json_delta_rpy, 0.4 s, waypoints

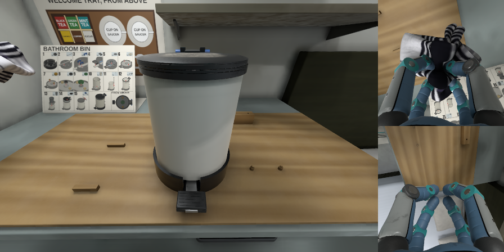R 424 -267 387, 20 1 -98, 63 -77 12, 13, tips 0 -13 123, 13 0 123, 0 13 123, -13 0 123. L 462 413 264, 1 1 -100, -44 90 1, 9, tips 0 11 121, 14 0 121, 0 -11 121, -15 0 121. Base. Head 0 32. Camera 166 0 273, 85 0 -52, 0 -100 0

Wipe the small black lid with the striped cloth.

{"right": {"position": {"x": 0.0, "y": -0.1, "z": 0.0}, "thumb": {"thumb_x": 0.0, "thumb_y": -0.5, "thumb_z": -0.3}, "index": {"index_x": 0.1, "index_y": 0.0, "index_z": 0.2}, "middle": {"middle_x": 0.0, "middle_y": -0.1, "middle_z": 0.0}, "ring": {"ring_x": 0.3, "ring_y": 0.0, "ring_z": -0.1}}, "left": {"position": {"x": -13.1, "y": -88.9, "z": 52.3}, "rotation": {"roll": -0.3, "pitch": 0.5, "yaw": -17.6}, "grip": 0.00, "thumb": {"thumb_x": 0.0, "thumb_y": -29.7, "thumb_z": -25.7}, "index": {"index_x": -38.1, "index_y": 0.0, "index_z": -36.8}, "middle": {"middle_x": 0.0, "middle_y": 38.6, "middle_z": -38.8}, "ring": {"ring_x": 39.2, "ring_y": 0.0, "ring_z": -37.7}}}
